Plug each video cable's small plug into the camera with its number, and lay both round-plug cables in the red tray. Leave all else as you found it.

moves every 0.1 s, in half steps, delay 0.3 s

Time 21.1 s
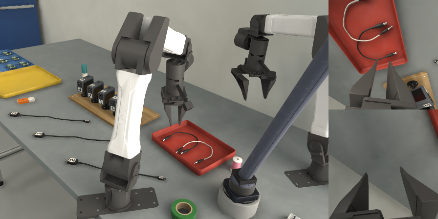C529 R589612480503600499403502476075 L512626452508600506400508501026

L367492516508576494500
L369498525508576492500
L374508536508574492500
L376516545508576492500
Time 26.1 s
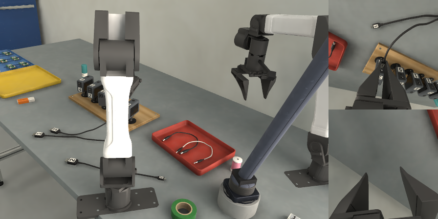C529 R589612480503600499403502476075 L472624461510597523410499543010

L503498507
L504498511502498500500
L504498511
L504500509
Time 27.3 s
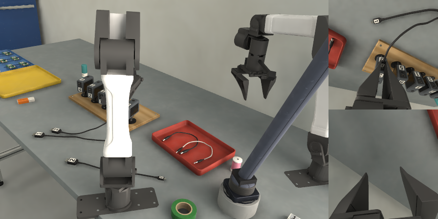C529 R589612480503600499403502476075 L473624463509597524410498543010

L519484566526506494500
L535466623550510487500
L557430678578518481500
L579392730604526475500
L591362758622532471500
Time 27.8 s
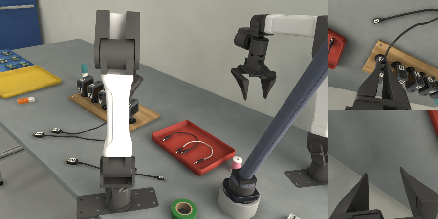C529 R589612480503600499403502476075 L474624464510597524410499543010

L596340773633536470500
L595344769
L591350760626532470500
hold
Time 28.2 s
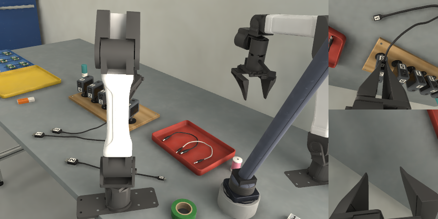C529 R589612480503600499403502476075 L475624466511596526410499544010

L587356751622532471500
L560400691591522478500
L529448614552510488500
L503480523511502498500
L483500449478496507500
L481502434471494508500
L487502441476496507500
L495498470489498504500
L503496497500500500500
L502494500502500499500
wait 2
R485496494507480506500 L502496499500500500514
R465494490513460513500 L499492496
R440494484520438519500 L490476481502508500500
R422494482523422524500 L487462468502520500500
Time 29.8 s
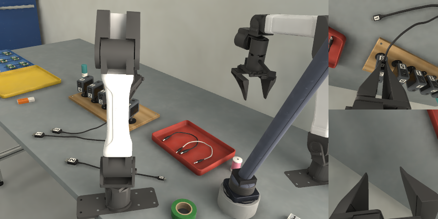C529 R588612480501600500404501473075 L474624464510596524410499543021

R411494477527412527500 L487464460500542500500
R411490475529410527500 L494478457498562501500
R408486470530408530500 L499496459498576500500
R408484470530408530500 L503510462498578500503
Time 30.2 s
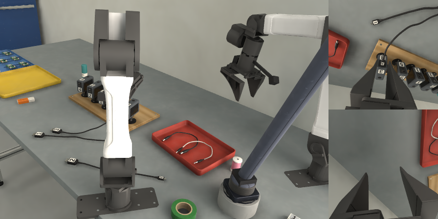C529 R574611477484598512427496432075 L472619459513596523416498554024

R409486468532408530500 L503524462498578500500
R409488466534408531500 L501534461500578500500
R409486466540410530500 L501550461499576498500
R411482469546414531500 L502560464499572498500
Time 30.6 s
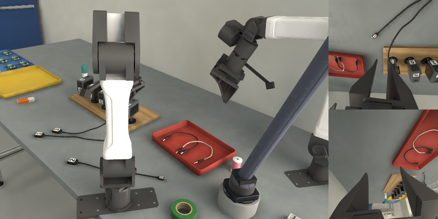C529 R557609472458590513479505402075 L472620452522597513453499588027

R414480473552420533500 L504564472498554500500
R417482476555424536500 L505558481498534500500
R418484474559426537500 L500540490500516500500
R419484471559426537500
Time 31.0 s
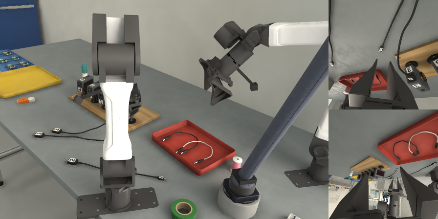C529 R540606467435576507530534411075 L472631446525597501497500600027

R417484470559426539500
R421486471557426538500
R422488471555430536500
R425492470550436530500
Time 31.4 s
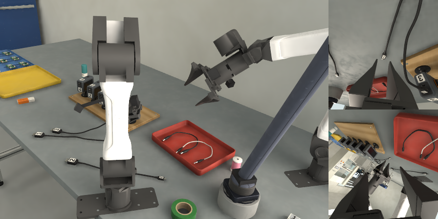C529 R524603463418557497552572454075 L472635445526597499504500600027

R440494476542448524500
R457496482531460518500
R477496486518476510500
hold
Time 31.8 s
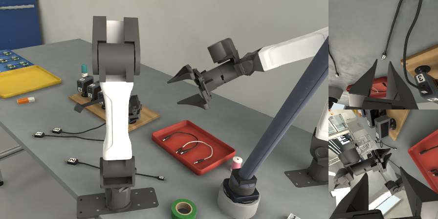C529 R510601458413544478544590503075 L472635445526597499503500600027

R494496499
hold
L500504500
R496498499 L500514500499500498500
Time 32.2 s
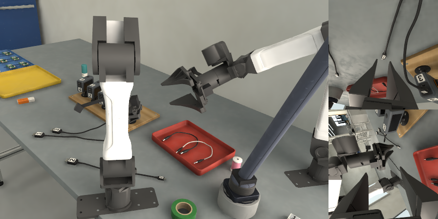C529 R508601457414542473540591514075 L472635445526597499504500600027

L500524502
L501528502
L500526502
L500522502
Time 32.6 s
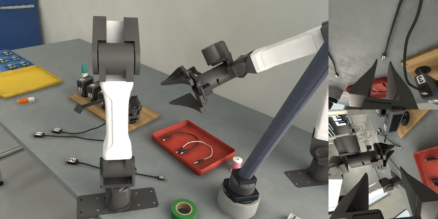C529 R507601457414542473540591514075 L472637445526596498503501600027

L500520500
L500518500
L500516498
L501514494
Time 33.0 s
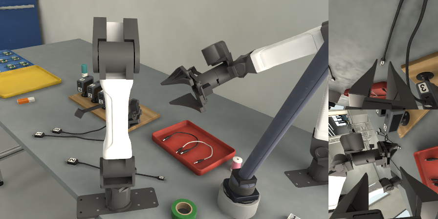C529 R508601457414542473540591514075 L472641446526596499504500600027

L500512492496500499500
hold
L502512492496500499473
hold
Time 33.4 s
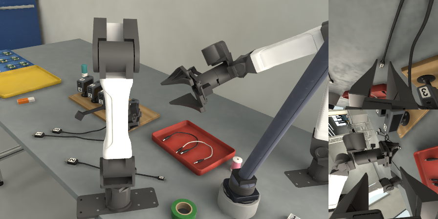C529 R508601457414542473540591514075 L472643446526597499504500600027

hold
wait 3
L503486497499498498500
L508458502500494492500
L516420512505484479500
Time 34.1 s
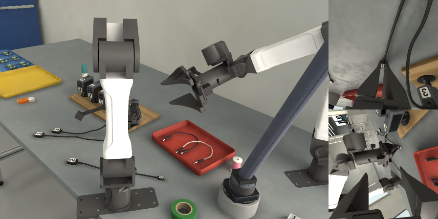C529 R508601457414542473540591514075 L472643445526597499503500600010

R494500499 L522392522510472465500
R479508493 L528382521513464456500
R462516487 L534388514511462451500
R440526476498500500500 L529410509508468459500
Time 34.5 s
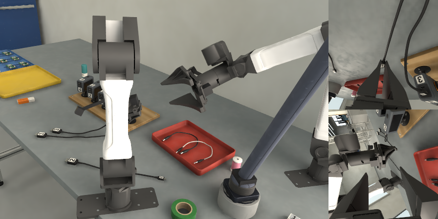C529 R507601456414542473540591514075 L475631447538593503494499600010

R429532471 L521430505505476468500
R432532476 L511456505503486480500
R446526483
R467516490
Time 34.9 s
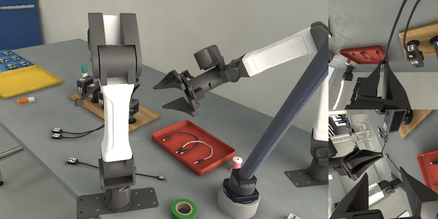C529 R498605453414542472540591513075 L480613449559579518473499596010

hold
hold
hold
R484494498499498504460
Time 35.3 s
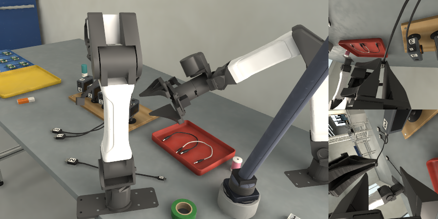C529 R491609451414542472540591513075 L480611449561577519471499596010

R474488498497496505460
R466486496496496507460
R467488492499496506467
R470496495
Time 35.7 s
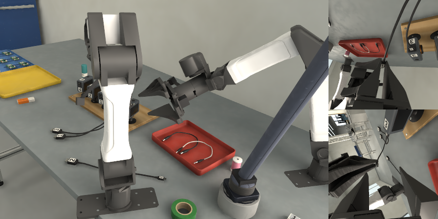C529 R489608451413541471539591513050 L480611449561577519471499596010

R474502496500502502500
R481506495500502500500
R485506494
R488502497
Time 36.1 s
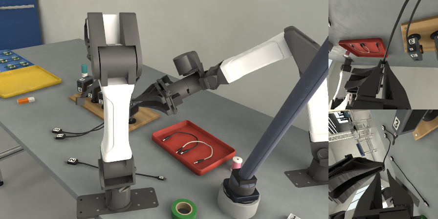C529 R484607450413538470536592513017 L480611449561577519471499596010

hold
hold
hold
R503500503500500500500
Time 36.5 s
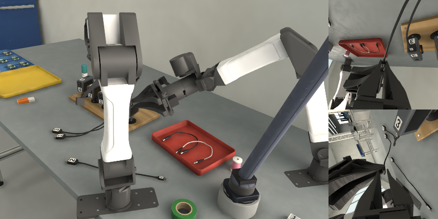C529 R482607450413538470536592513017 L480611449561577519471499596010

R507498506500500502482
R506498501
hold
hold
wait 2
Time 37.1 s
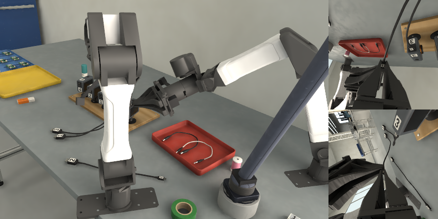C529 R483608450412538470536592513005 L480611449561577519471499596010

L500496500502498500522
hold
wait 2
R504492501492504498500 L500502498499500498500
R501492496477512493500 L499508496
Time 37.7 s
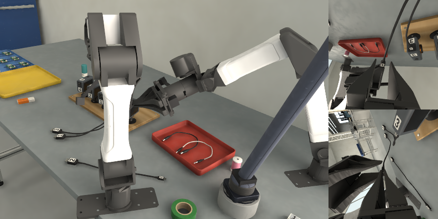C529 R483608450412538470536592513005 L480611449561577520470499596032

R499496498457522484500 L497510493496502499500
R498500500434532474500
R498498501415540470500 L499506498
R499498506397546465500
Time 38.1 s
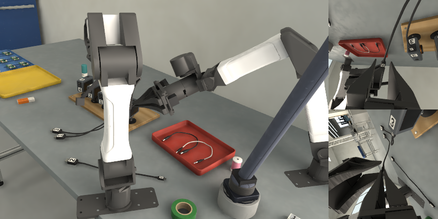C529 R483608450413539471542591496005 L480612449561577519471500596032

R500500502392550462500
R501504502390550460500
R501506502388552459500
R501504502388552461500
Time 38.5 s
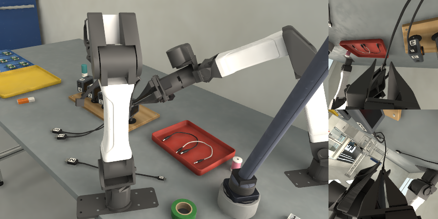C529 R483608451412539472547559434005 L480612448562577518471500596032

R500502502388552461500
R500498500390552462500
R498498500390552462500
R498496500390550462500
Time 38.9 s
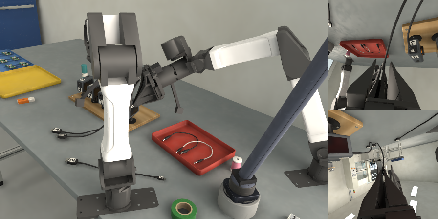C529 R483608451413540473524486404005 L480612448562577518471500596032

R498500501394548463500
R501504502398546464500
R501506502411540467500
R502506500434530476500
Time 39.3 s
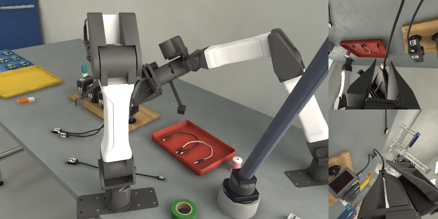C529 R483608450413541472484424438005 L480612448562577518471500596032

R500504500458520486500
hold
hold
R500504502
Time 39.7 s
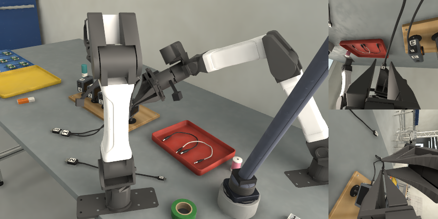C529 R483608450413541472462409484005 L480612448562577518471500596032

hold
L500502500500498500488
L505500503503494503500
L505498505503492505500
L503498503
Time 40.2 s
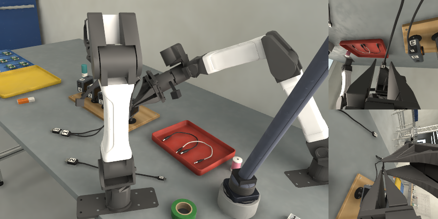C529 R483608450414542472460409487005 L480612448562577518471500596030

hold
hold
L500500498500500500480
hold
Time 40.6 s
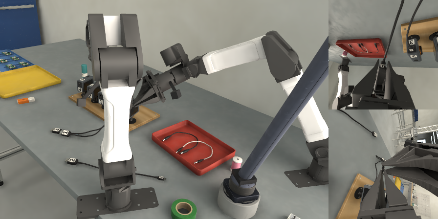C529 R483608450414542472460409487005 L481612449560577521468498595020

L502500499
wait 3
R500502502498500500525
hold
hold
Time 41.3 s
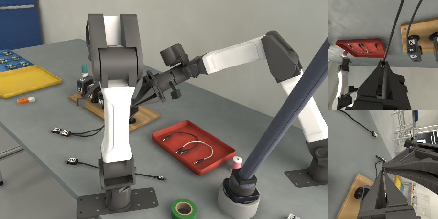C529 R483608450414542472460409487005 L481612449560577521468498595010

hold
R511492507 L487506501500496502500
R534480512501500502500 L463516508497490505500
R561466521 L436526526489474510500
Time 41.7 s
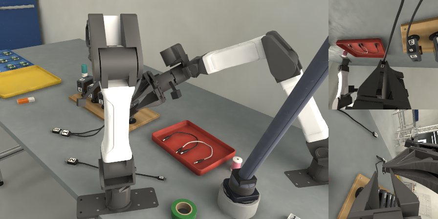C529 R484609450414542471460409488030 L481612449560577521468498595010

R584452526 L414532552481456518500
R584450528501498502500 L403532574478442524500
R571460521 L398530585477434527500
R549478511 L396530584475434527500
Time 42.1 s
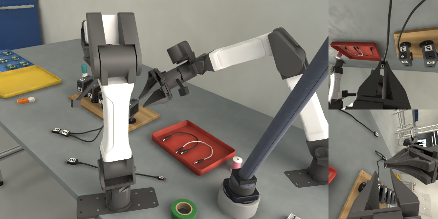C529 R493604454414542472460409487030 L471616454551582525454502589010

R528492504 L394532584475434527500
L415530581478446522500
L448522574486462517500
L476512556491478510500
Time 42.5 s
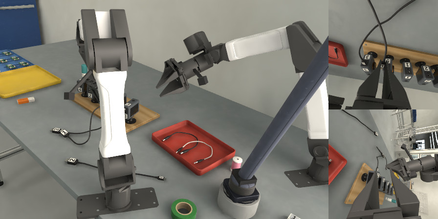C529 R503599457414541471461409486030 L452622470524593527421503561010

L497504538495490505500
R504496499 L507502524
L507502516498500501500
L504502511
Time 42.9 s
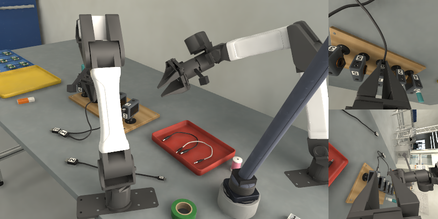C529 R503599457414541471461409487030 L446624481511596524411499546010

hold
hold
hold
L503502503
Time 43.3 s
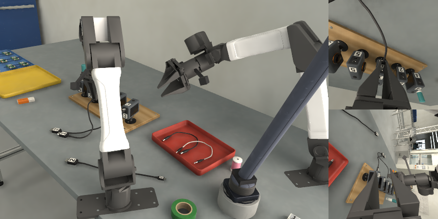C529 R503599457414542471461409487030 L446624484511597523411499546010

L504502507
L504502507
L503502507
L503500507
L502500509
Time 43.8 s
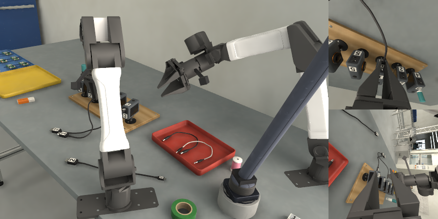C529 R503599457414542471461409487030 L447624484511597524411499546010

L504500509
L504500511
hold
L504502511502500500500
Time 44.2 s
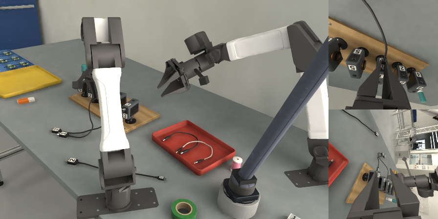C529 R503599457414542471461409487030 L448624485511597523411499546010

hold
hold
L496500501504500499500
L492500492507500497500
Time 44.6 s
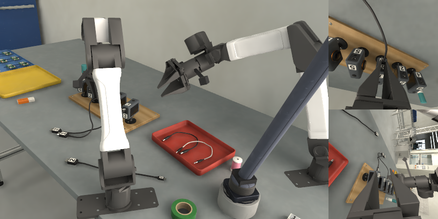C529 R503599457414542471461409487030 L448624485510597522411499545010

L494500490
hold
L498498501500500500500
L501496506500500502500
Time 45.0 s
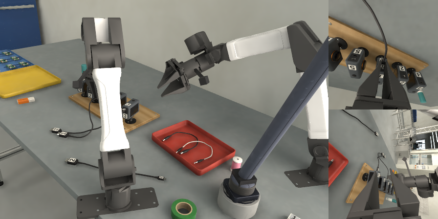C529 R503599457414542471461409487030 L447624485511596524411499545010

L498496508
L501498506500500502500
L504502507
L506504508
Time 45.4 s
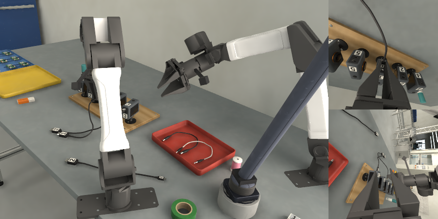C529 R503599457414542471461409487030 L447624485511597524411499545010

L504504509
L504500509
hold
hold
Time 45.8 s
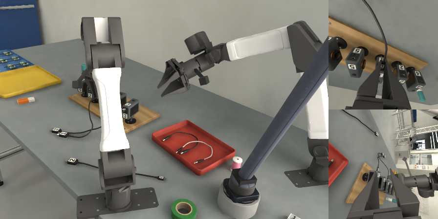C529 R503599457414542471461409487030 L447624485511597523411499546010

L521488558524506495500
L541476606545514490500
L560456646563520486500
L582436686582528482500
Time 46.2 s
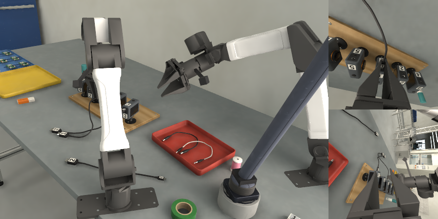C529 R503599457414542471461409487030 L448624486511597522411499545010

L604408728602538477500
L625386764619548475500
L626380766621548475500
L625378764
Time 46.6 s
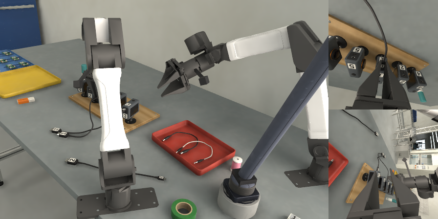C529 R503599457414542471461409487030 L449624488512596526411499546010

L625378764621548475500
L617386752615546476500
L582424694586530483500
L541466621549516493500
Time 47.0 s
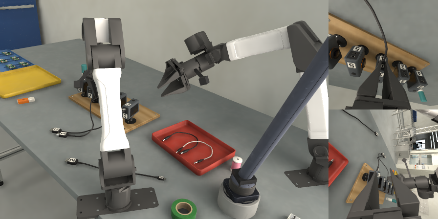C529 R503599457414542471461409487030 L449624489513596525411500546010

L506492536512504501500
L479508466482494508500
L476510453478492507500
L479510460
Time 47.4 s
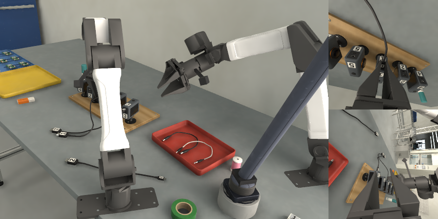C529 R503599457414542471461409487030 L449624488512597522411500546010

L493506488494498501500
L499504512504500499500
L501504513505502497500
L497504512504500499500
